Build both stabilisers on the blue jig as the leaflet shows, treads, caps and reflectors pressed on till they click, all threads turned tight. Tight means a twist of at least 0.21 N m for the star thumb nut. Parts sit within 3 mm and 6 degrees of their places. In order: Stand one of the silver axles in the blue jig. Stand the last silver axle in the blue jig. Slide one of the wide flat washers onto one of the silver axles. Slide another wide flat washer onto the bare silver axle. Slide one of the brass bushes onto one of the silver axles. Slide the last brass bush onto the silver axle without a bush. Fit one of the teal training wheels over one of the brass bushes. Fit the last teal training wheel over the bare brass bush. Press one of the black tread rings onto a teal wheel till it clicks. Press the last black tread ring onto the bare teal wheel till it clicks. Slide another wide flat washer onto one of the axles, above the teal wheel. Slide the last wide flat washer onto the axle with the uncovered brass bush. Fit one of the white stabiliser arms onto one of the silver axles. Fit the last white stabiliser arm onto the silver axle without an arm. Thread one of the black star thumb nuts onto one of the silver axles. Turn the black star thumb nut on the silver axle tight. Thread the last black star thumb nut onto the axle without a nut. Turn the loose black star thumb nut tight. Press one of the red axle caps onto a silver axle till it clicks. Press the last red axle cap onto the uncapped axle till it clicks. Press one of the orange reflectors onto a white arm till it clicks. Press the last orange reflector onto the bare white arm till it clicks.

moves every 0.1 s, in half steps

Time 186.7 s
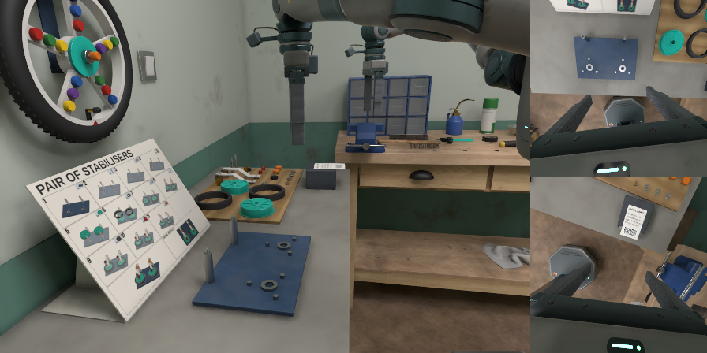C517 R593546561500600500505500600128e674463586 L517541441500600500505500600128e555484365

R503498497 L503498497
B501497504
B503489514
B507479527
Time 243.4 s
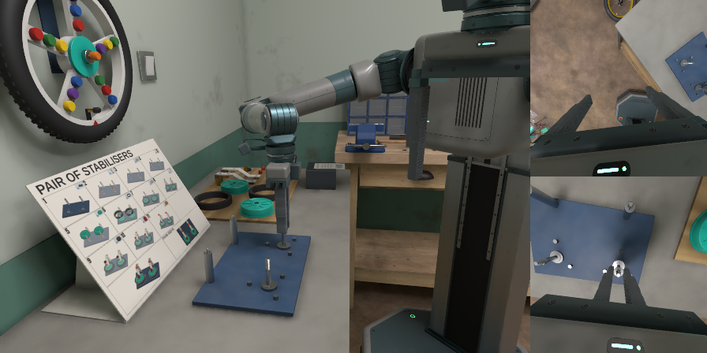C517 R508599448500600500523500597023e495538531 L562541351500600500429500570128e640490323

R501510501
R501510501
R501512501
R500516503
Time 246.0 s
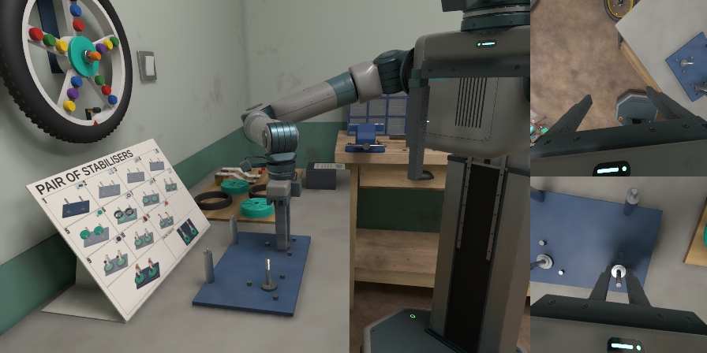C517 R508609448500600500524500597033e497544532 L562541351500600500429500570128e640490323

R501494501
R501474501e494480497
R500446503
R499406507
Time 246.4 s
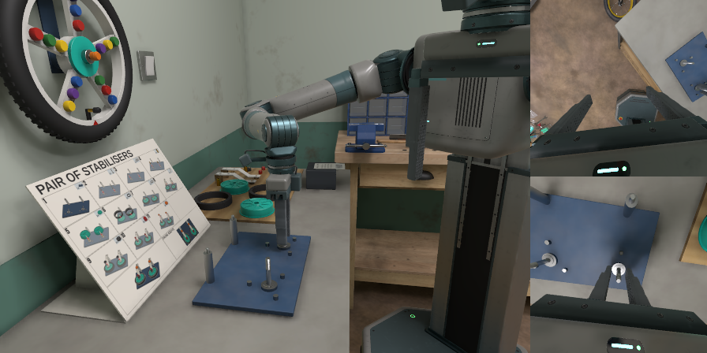C517 R508604448500600500523500597033e496541532 L562541351500600500429500570128e640489323

R498380520500504500500
R490392561500514500500
R483424608500524500500
R475462644500530500500
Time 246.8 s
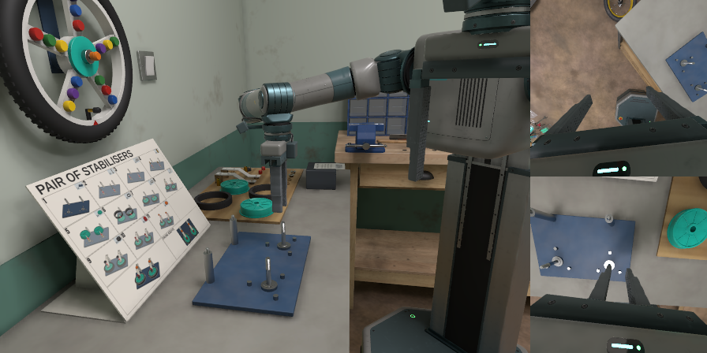C517 R506587459499600500532501595033e494532540 L562541350500600500429500570128e640489323

R471486660501532499500
R471498663501534499500e538476661
R471500663501534499500
R473500661500534500500
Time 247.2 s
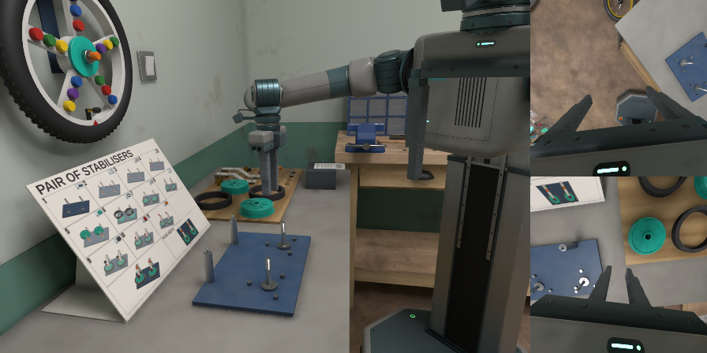C517 R501587486500600499550501586033e500528568 L561541351500600500429500570128e640490323

R473500661501534499500
R473502661503534500500
R471500663503534500500
R473500661501534501500
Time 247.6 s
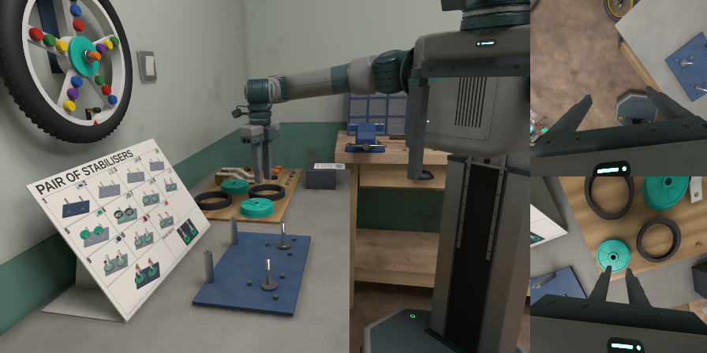C517 R496587514500600500567500575033e514523594 L561541351500600500429500570128e640490323

R473500661500534500500
R473500661500534500500
R473500661500532500500
R471500660501532501500
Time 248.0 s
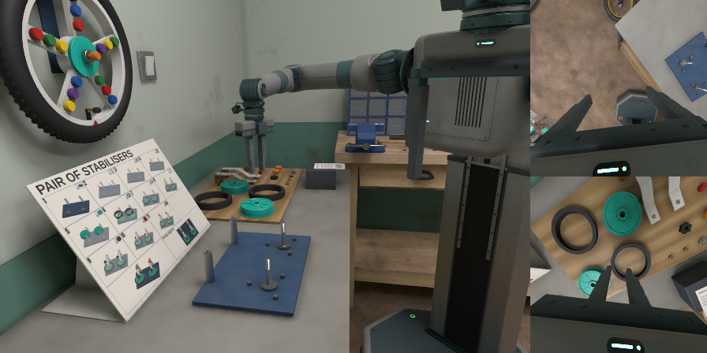C517 R491588542500600499580500560033e532514613 L561541351500600500429500570128e640490323

R471500660501534501500
R471500660501534501500
R473500661501534501500e576466544
R473500661500534500500e568470535
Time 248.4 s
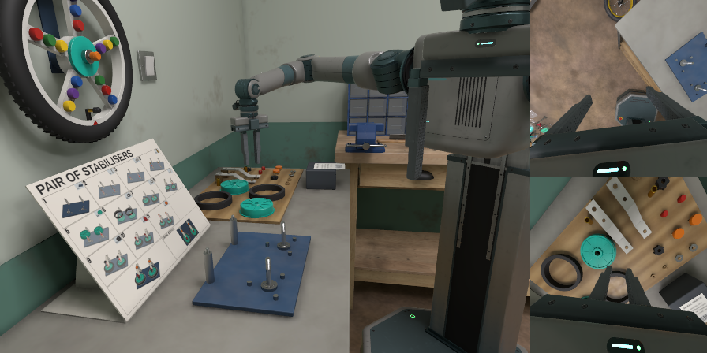C517 R486588569500600500590500543033e547506624 L561541351500600500429500570128e640490323

R473500661500534500500e557478527
R473502661501534501500
R474502660501534501500
R474510654501534501500
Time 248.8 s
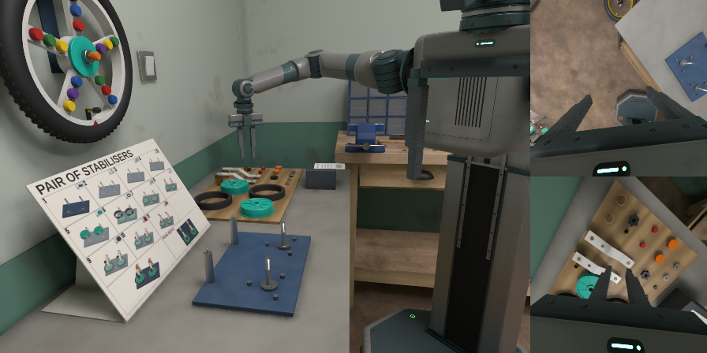C517 R480589597500600499597500523033e557502628 L561541351500600500429500570128e640490323

R476520646501532501500
R480536617501524501500
R487546580501518501500
R494546543
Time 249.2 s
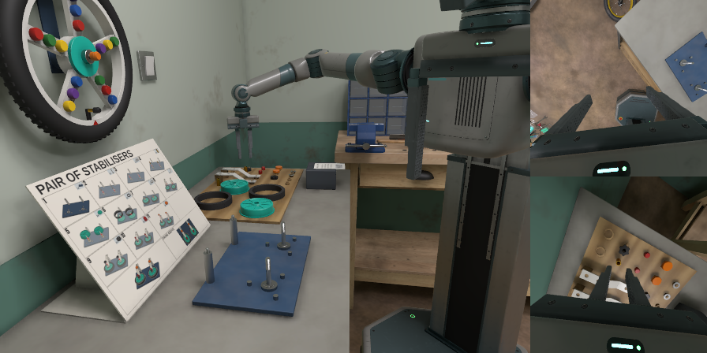C517 R477595616500600499600500509033e558501628 L561541351500600500429500570128e640490323

R498534517
R500518506
hold
hold
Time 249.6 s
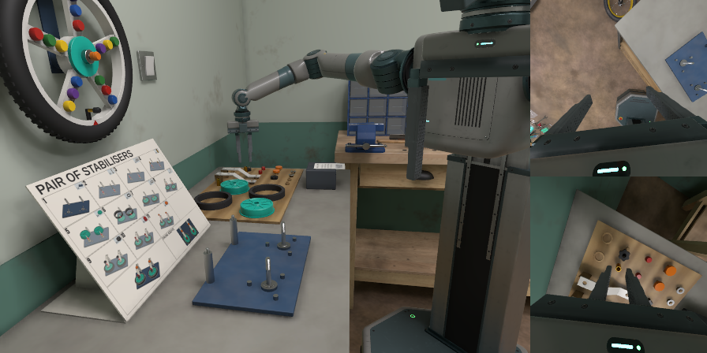C517 R477599618500600499600500508033e556502628 L561541351500600500429500570128e640490323

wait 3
R503498497
R503496494
hold
hold
